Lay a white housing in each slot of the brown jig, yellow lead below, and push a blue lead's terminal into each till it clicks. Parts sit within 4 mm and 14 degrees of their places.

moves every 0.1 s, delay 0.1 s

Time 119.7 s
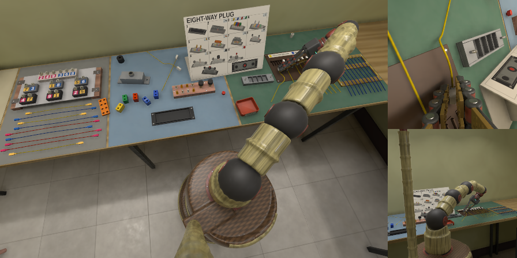C565 R623679420431572492428433518010e603607348

R499498498501500500497
R499498498
hold
hold
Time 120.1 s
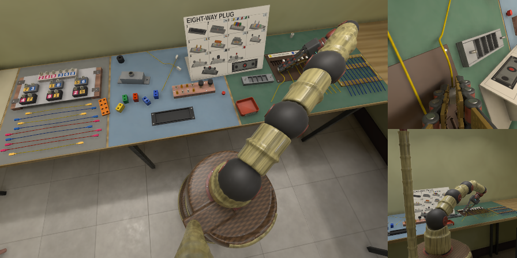C565 R623679420431572492428432517009e603606348

hold
R499498498
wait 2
R498491498500499499500
R498484498501497497500
R498482499503494494500
R498486499505490491500
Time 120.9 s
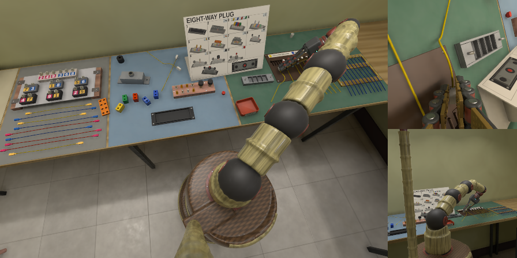C565 R623676419432573491427434516009e602604348

R498489499506488488500
R497489500507488487500
R497488500507488487500
R498489500507487487500
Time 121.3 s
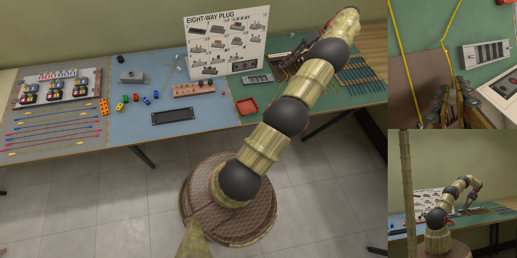C565 R622672420445583488417445499009e596593347

R498489500507487487500
R498489500507487487500
R498488500507488487500
R498488500507488487500
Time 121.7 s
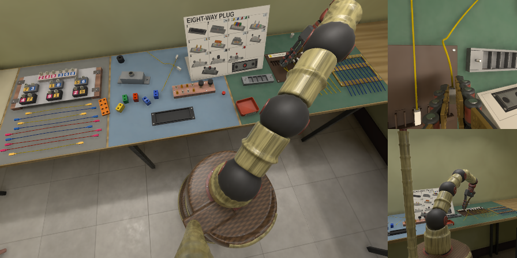C565 R622668420464592488410462478009e588580345

R498488500507488487500
R497488501507487487500
R497488501507487487500
R497490502507489488500
